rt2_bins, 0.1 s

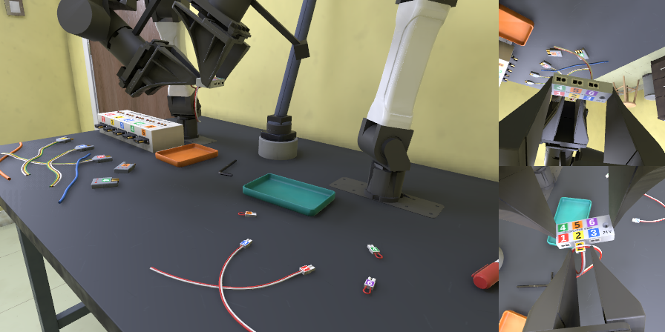R 300 42 212, -31 71 -63, 90 43 4, 19. L 288 79 213, 26 -49 -83, 90 43 3, 59. Camera 664 490 261, -70 -62 -34, -67 74 2

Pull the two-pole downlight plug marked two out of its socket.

0 128 128 128 128 128 128 190 128 128 128 128 128 128 88
